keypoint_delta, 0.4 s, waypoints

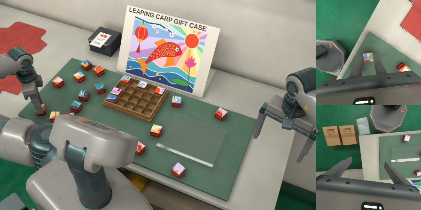R 351 870 598, 0 100 0, -78 0 62, 128. L -490 1073 931, 0 100 0, -26 0 97, 35. Base. Camera 1921, -1 75 66, 100 1 0

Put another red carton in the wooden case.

R501500500499500499500501500 L501490501501501495498500504 B500500500
